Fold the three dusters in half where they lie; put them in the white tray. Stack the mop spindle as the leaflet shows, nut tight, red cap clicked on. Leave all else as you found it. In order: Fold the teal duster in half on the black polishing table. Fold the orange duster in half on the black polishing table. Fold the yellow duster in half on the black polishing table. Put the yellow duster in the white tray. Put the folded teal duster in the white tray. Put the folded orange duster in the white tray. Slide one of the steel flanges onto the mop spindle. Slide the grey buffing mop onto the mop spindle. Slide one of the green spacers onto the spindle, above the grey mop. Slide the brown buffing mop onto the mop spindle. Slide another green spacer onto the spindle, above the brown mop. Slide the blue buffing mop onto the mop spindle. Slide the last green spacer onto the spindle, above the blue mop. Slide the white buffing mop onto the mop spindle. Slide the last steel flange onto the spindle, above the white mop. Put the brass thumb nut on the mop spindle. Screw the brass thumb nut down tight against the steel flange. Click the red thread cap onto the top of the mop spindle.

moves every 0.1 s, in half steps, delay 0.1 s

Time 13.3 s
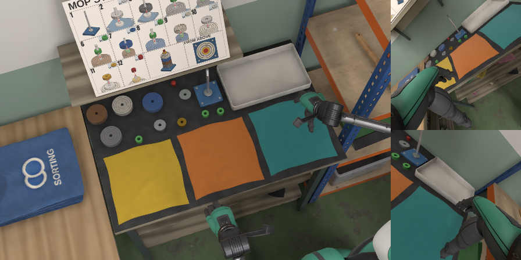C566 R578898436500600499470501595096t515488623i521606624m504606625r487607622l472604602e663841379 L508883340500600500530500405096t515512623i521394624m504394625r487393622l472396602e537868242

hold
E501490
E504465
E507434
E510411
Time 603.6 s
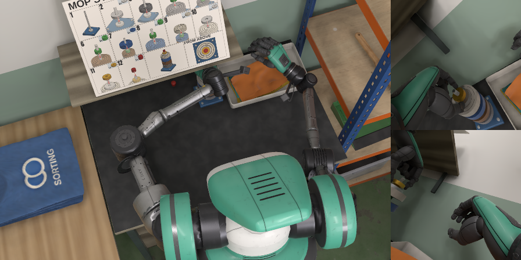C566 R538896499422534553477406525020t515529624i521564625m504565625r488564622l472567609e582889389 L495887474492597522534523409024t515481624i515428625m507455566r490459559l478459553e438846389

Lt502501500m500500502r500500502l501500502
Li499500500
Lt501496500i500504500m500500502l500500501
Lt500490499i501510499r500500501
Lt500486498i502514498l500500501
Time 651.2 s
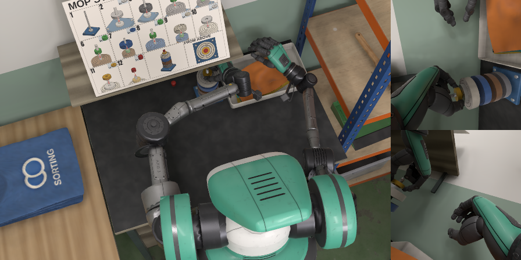C566 R538896499422534553476406525020t515529624i521564625m504565625r488564622l472567609e582888389 L496888474428567516479500402014t515473624i516433625m506456571r490460563l479460557e456839396

L502500501m500500497l501499498
Lm500500497r500500497l500500498
Lt504466486m500500497l500500498
Li505531487m500500497r500500497l500500498
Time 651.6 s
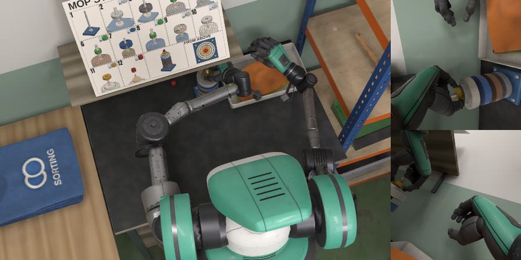C566 R538896499422534553477406525020t515529624i521564625m504565625r488564622l472567609e582888389 L496888474428567516479501402014t515474625i516433625m506456567r491460560l479460554e456839396

hold
Lm500499498r499499498l500499498
hold
hold
L500498500500506500500m500499499r500498499e496490501
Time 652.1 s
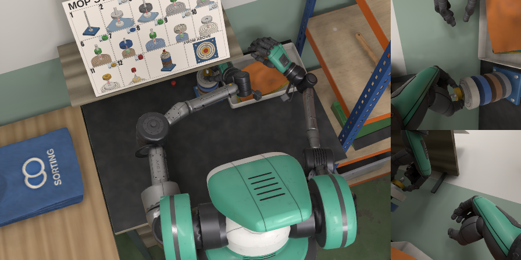C566 R538896499422534553476406525020t515529624i521564625m504565625r488564622l472567609e582888389 L496888474428567516479500402014t515474624i515433625m506455564r490459557l479459551e456839396

L501498498500510500500
L501498498500512500500
L501498498500514500500
L501498498502514501500
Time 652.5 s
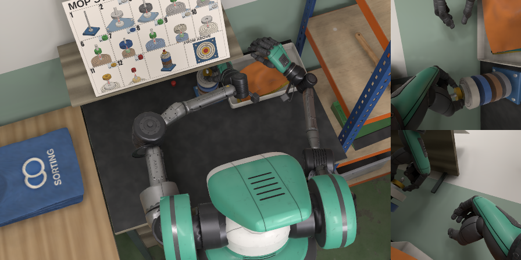C566 R537896499422534553476406525020t515529624i521564625m504565625r488564622l472567609e582889389 L496888474429567522470500405014t516473624i515433625m506455563r490458556l479459551e452837395

L501498498502514501500
L500498500500514500500
L500498500500514500500t501468487i506532486r500499499l500499500
L502498501500514500500
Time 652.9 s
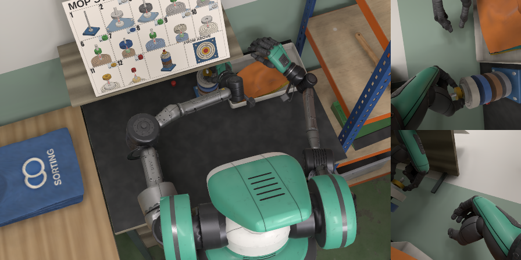C566 R538896499422534553476406525020t515529624i521564625m504565625r488564622l472567609e582889389 L496888474431567529461500408014t517472624i515433625m506455563r490457556l478458551e448837394

L500498500501514498500
L500498500502516499500
L500498500502516501500
L500498500500512500500
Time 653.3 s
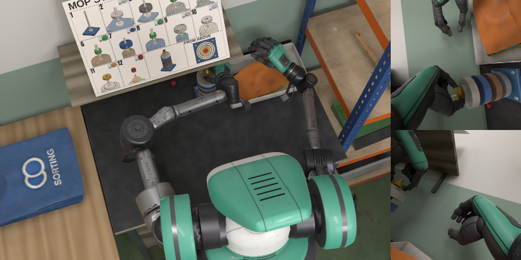C566 R538896499422534553476406525020t515529624i521564625m504565625r488564622l472567609e582889389 L496888474435567535452500412013t518472624i515432625m506455563r490457556l478458551e444837393

L502498501500508500500
Lt498469488i506533486
L501498502502506499500
L499498502502508499500
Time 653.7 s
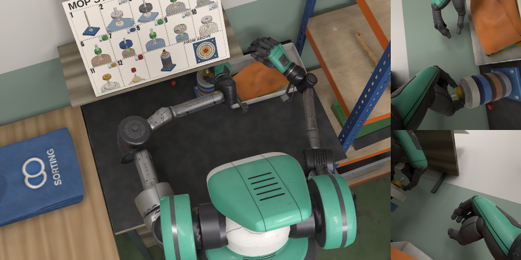C566 R538896499422534553477406525020t515529624i521564625m504565625r488564622l472567609e582889389 L496888474436567538449500414013t518472624i515433625m506455563r490457556l478458551e443837392

hold
L501498502500506500500
L501498502500506500500
L500498500500508500500
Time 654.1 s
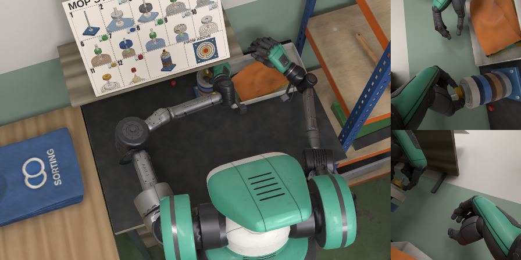C566 R538896499422534553476406525020t515529624i521564625m504565625r488564622l472567609e582889389 L496888474437567540446500416013t518472624i515433625m506455563r490457556l478458551e441837391

Lt497469487i506533485
L499498502502506501500
L501498502502508499500
L500498500501512498500t496469488i506534485
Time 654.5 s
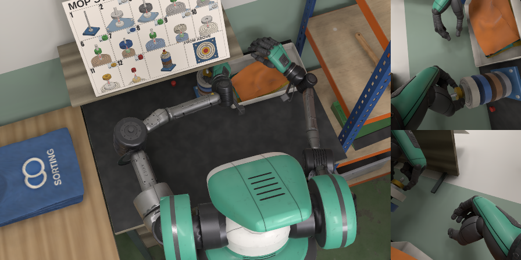C566 R538896499422534553477406525020t515529624i521564625m504565625r488564622l472567609e582889389 L496888474439567542443500418013t518472624i515432625m506455563r490457556l478458551e440837391

L500498500500514500500
L499498502500512500500
hold
L502498501502508501500
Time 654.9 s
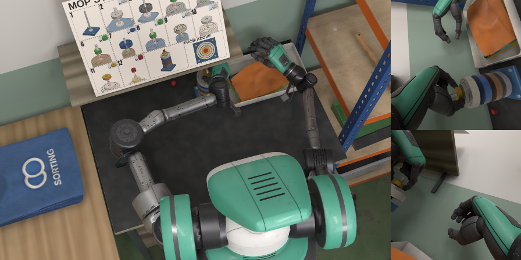C566 R538896499422534553476406525020t515529624i521564625m504565625r488564622l472567609e582889389 L495888474442567545438500421013t518472624i515432625m506455563r490457556l478458551e438836390

L502498501502508501500t494469488e493492496
L502498501500508500500
L502498501500508500500
hold
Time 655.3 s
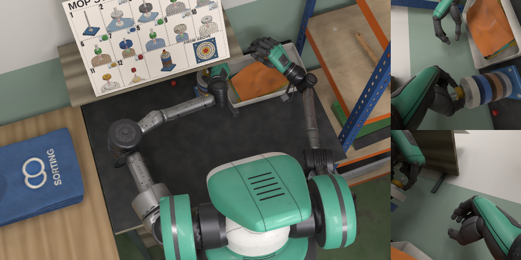C566 R538896499422534553476406525020t515529624i521564625m504565625r488564622l472567609e582889389 L496888474443567548436500424014t518472624i515432625m506455563r490457556l478458551e436835389

L500498500500506500500
L500498500500508500500
L502498501500508500500
L502498501500508500500
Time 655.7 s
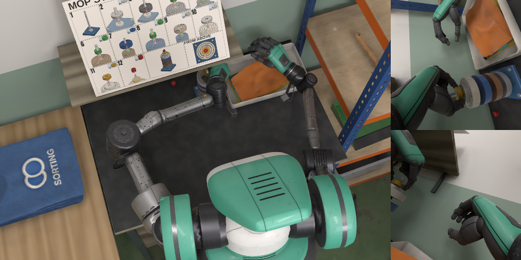C566 R538896499422534553476406525020t515529624i521564625m504565625r488564622l472567609e582889389 L495888474445567549433500425014t518472624i515432625m506455563r490457556l478458551e435835388

L502498501500508500500
L502498501500508500500
L502498501502508501500
L500500500500500500500t493469488
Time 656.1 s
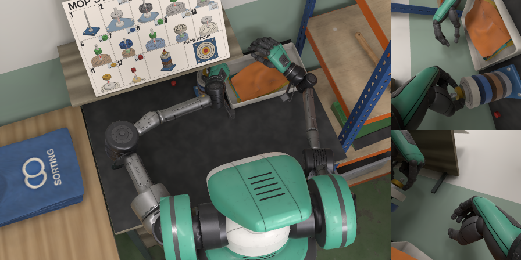C566 R538896499422534553476406525020t515529624i521564625m504565625r488564622l472567609e582889389 L495888474446567551431500428014t518472624i515432625m506455563r490457556l478458551e434835388

hold
hold
hold
hold
L500498500500506500500
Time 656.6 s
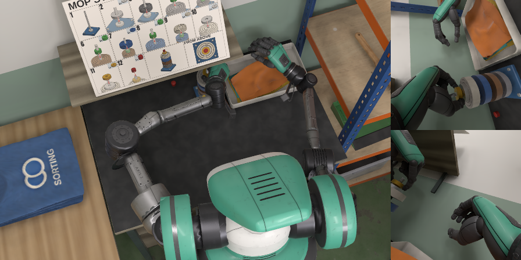C566 R538896499422534553476406525020t515529624i521564625m504565625r488564622l472567609e582889389 L495888474445567550432500426014t517472624i515432625m506455563r490457556l478458551e435836388

L500498500500508500500
L500498500500510500500
L500498500500512500500
L500498500500512500500t492469488
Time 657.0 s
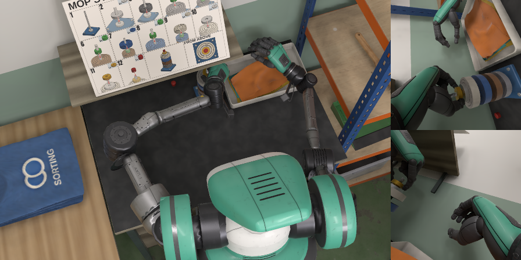C566 R537896499422534553476406525020t515529624i521564625m504565625r488564622l472567609e582889389 L495888474448567553429500430014t517472624i515432625m506455563r490457556l478458551e433835387

L501498498500510500500
L501498498500508500500
L500498500500508500500
hold
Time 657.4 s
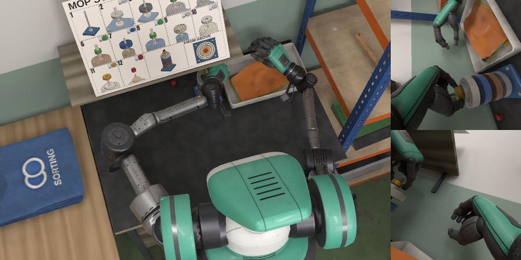C566 R538896499422534553476406525020t515529624i521564625m504565625r488564622l472567609e582889389 L495888474450567555426500433014t517473624i515432625m506455563r490457556l478458551e432835386

L500498500500506500500
L500498500500506500500
L501498498500506500500
L501498498500508500500
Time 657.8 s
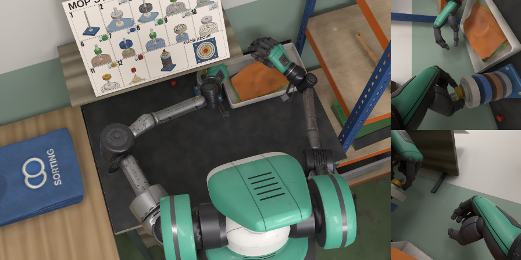C566 R538896499422534553477406525020t515529624i521564625m504565625r488564622l472567609e582889389 L495888474451567556425500434014t516472624i515432626m506455563r490457556l478458551e431835386

L501498498500510500500
L501498498499510502500
hold
L500498500500506500500t492470488i505535484
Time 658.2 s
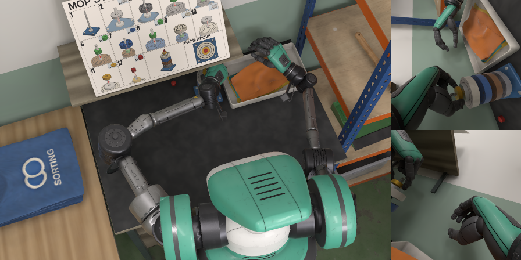C566 R538896499422534553476406525020t515529624i521564625m504565625r488564622l472567609e582889389 L495888474453567557422499437014t516472624i515432626m506455563r490457556l478458551e430835385

L500498500502506501500
L501498498502508501500
hold
L502498499498506499500
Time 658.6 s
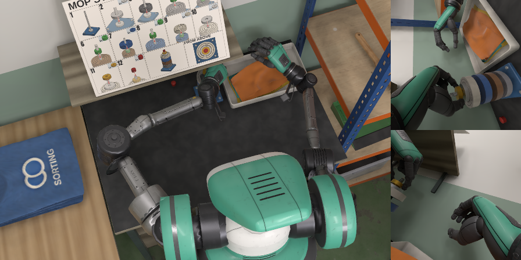C566 R537896499422534553476406525020t515529624i521564625m504565625r488564622l472567609e582889389 L495888474455567559421500439014t516472624i517432626m506455563r490457556l478458551e429836385

L502498499498506499500
hold
L502498499499506502500
L502498499499508502500
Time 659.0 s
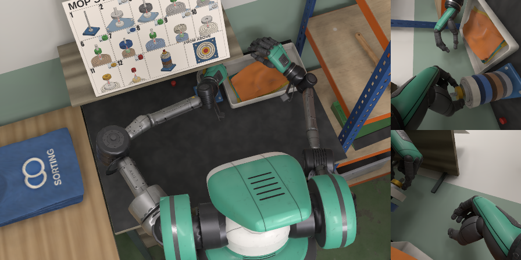C566 R537896499422534553476406525020t515529624i521564625m504565625r488564622l472567609e582889389 L495888474456567559420500440014t516473624i517432626m506455563r490457556l478458551e429835384

hold
L501498498500508500500
hold
hold
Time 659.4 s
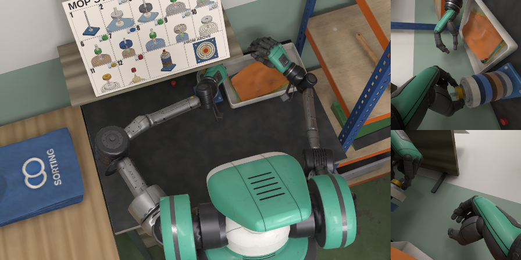C566 R537896499422534553476406525020t515529624i521564625m504565625r488564622l472567609e582889389 L495888474457567561418500442014t516472624i517432626m506455563r490457556l478458551e428835384

L502498499499506502500
L502498499499508502500
hold
L501498498500506500500
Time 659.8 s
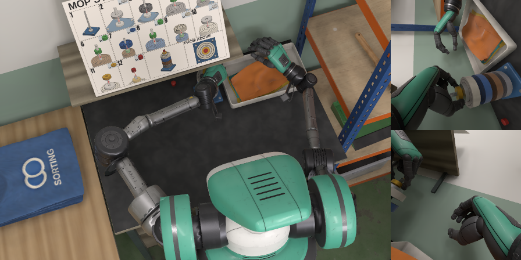C566 R537896499422534553476406525020t515529624i521564625m504565625r488564622l472567609e582889389 L495888474458567561417500444014t516473624i517432626m506455563r490457556l478458551e428835384

L501498498500508500500
hold
hold
L502498499500506500500
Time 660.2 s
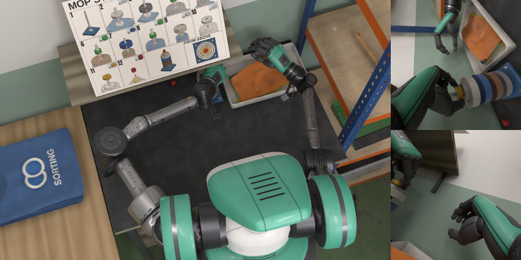C566 R538896499422534553476406525020t515529624i521564625m504565625r488564622l472567609e582889389 L495888474459567562416500445014t516472624i517432626m506455563r490457556l478458551e427835383

L502498499500508500500
L501498498499510502500
L501498498499512502500
L501498498500512500500
